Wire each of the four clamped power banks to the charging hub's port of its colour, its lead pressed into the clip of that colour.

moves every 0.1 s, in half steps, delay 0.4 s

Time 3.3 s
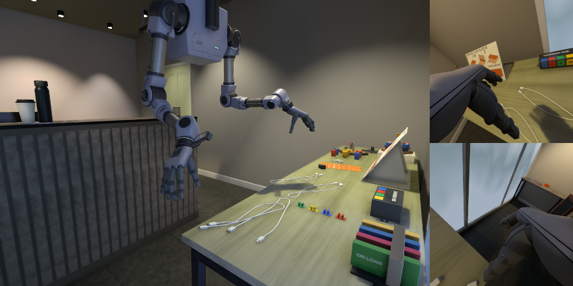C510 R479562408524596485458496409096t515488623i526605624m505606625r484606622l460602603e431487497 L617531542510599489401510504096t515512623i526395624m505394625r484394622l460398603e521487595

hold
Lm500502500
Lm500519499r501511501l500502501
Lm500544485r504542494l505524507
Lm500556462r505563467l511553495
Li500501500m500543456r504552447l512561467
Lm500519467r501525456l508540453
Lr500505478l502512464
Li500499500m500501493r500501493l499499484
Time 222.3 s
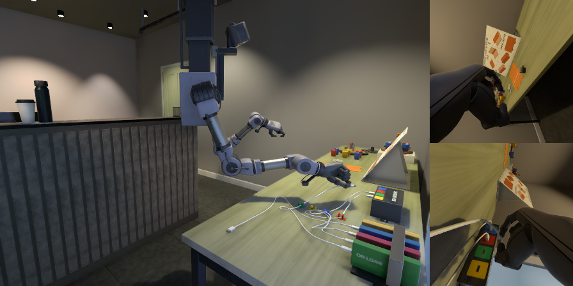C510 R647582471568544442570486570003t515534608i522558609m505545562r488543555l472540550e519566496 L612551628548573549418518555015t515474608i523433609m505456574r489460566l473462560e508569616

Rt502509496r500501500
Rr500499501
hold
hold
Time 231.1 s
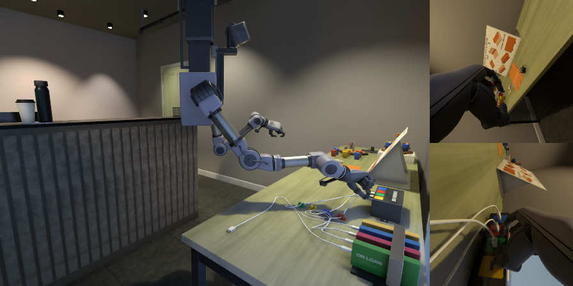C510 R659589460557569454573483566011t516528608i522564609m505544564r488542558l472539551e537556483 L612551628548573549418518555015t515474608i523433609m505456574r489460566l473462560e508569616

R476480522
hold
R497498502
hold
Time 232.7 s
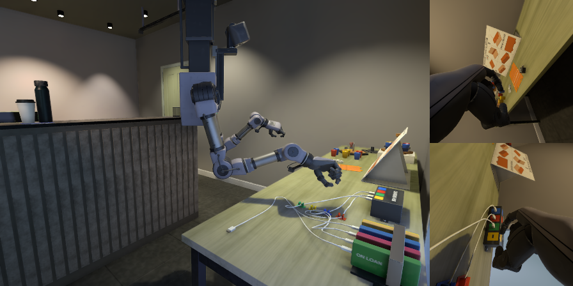C510 R622578460540568439590483540015t516525609i523567610m505544574r489540566l473538559e509569495 L612551628548573549418518555015t515474608i523433609m505456574r489460566l473462560e508569616

R402504461497538500500
R401504460498538501500
R404502460498536501500
R402502459498538501500
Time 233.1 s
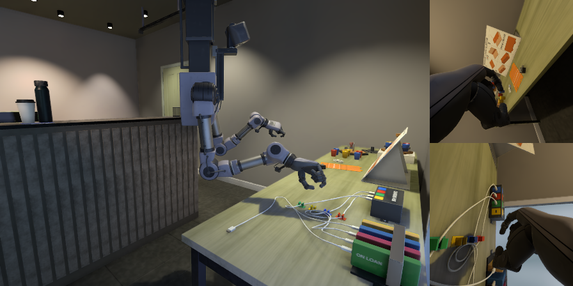C510 R600579452522568430597483514015t516525609i523567610m505544574r489540566l473538559e493571498 L612551628548573549418518555015t515474608i523433609m505456574r489460566l473462560e508569616

R401502460498538501500
R401502460498538501500
R401502460498538501500
R404502460498538501500
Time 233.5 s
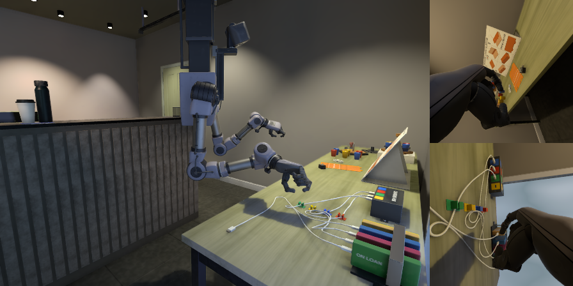C510 R578579443503567426598482487015t516525609i523567610m505544574r489540566l473538559e479571496 L612551628548573549418518555015t515474608i523433609m505456574r489460566l473462560e508569616

R402504459498538501500
R402504459498538501500
R401504457498538501500
R405510459498536501500
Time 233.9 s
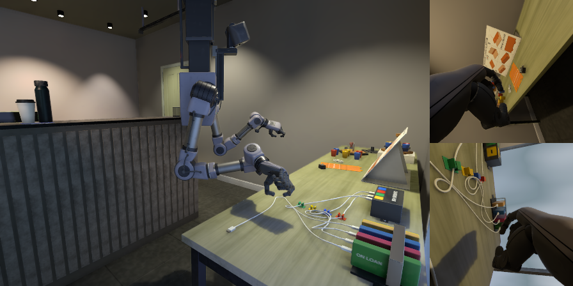C510 R556580435482567428590482461015t516525609i523567610m505544574r489540566l473538559e466569489 L612551628548573549418518555015t515474608i523433609m505456574r489460566l473462560e508569616

R409522461500534503500
R420538466500530503500
R432550470498528501500
R451544479498520501500
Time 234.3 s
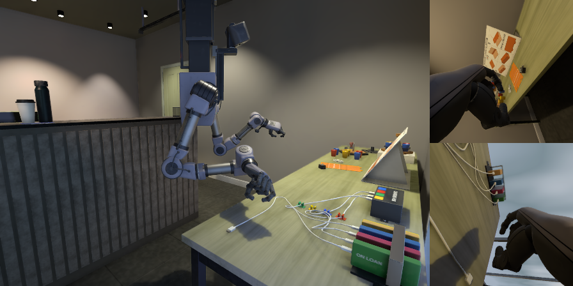C510 R534580426464567435576481438015t516525609i523567610m505544574r489540566l473538559e454564477 L612551628548573549418518555015t515474608i523433609m505456574r489460566l473462560e508569617

R468530486500512500500
R484516494501506502500
hold
R500502500
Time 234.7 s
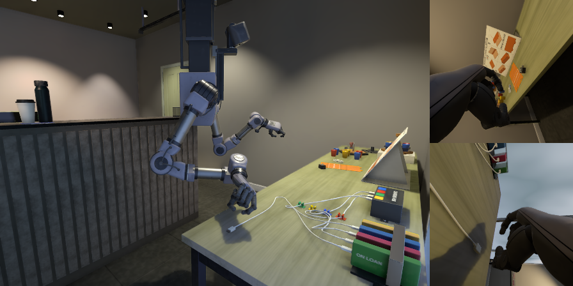C510 R517589420451566443562481424015t516525609i523567610m505544574r489540566l473538559e445556466 L612551628548573549418518555015t515474608i523433609m505456574r489460566l473462560e508569616

hold
hold
R500506500
R499514498
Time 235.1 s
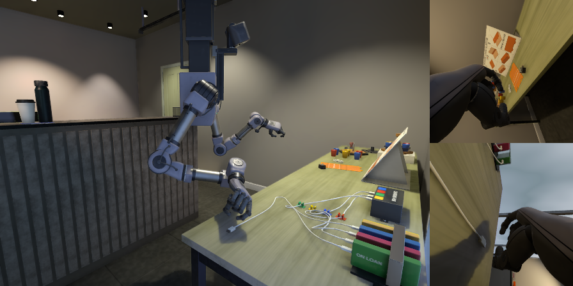C510 R514591418448566446559482421015t516525609i523567610m505544574r489540566l473538559e444555464 L612551628548573549418518555015t515474608i523433609m505456574r489460566l473462560e508569616

R498524497
R498532497499500498500
R498534497
R499530498
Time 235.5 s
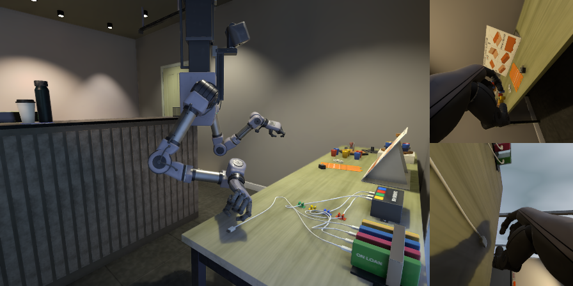C510 R514593418448566446559482421015t516525609i523567610m505544574r489540566l473538559e444555464 L612551628548573549418518555015t515474608i523433609m505456574r489460566l473462560e508569616

R500522500
R500516500
R500510500
R500504500
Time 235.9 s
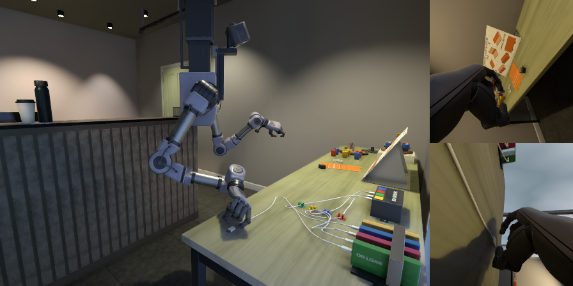C510 R513599418448566445559481421015t516525609i523567610m505544574r489540566l473538559e444556466 L612551628548573549418518555015t515474608i523433609m505456574r489460566l473462560e508569616

hold
hold
Rt501504500i500496500
Rt501505500i499495500
